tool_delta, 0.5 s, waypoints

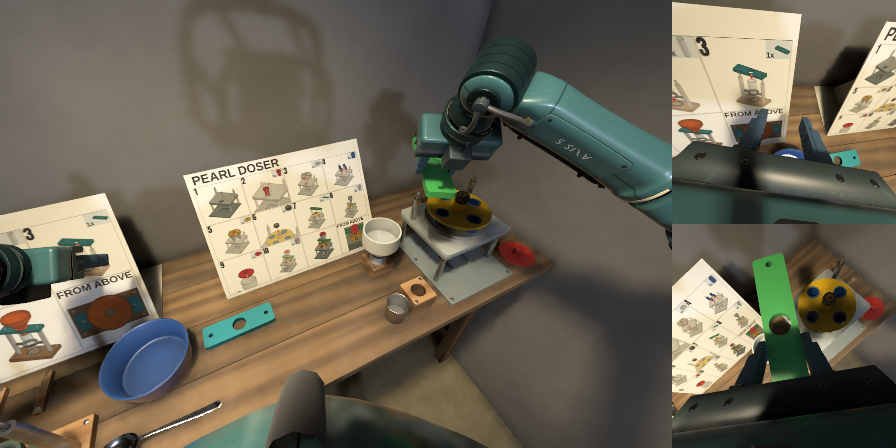R 182 258 442, 3 84 55, 100 2 -9, 47. L -425 355 299, -11 71 70, 99 1 15, 44. Base. Camera 579, 0 67 74, 100 0 0

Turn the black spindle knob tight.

R532535585463501557489 L500500500500500500500 B500500500
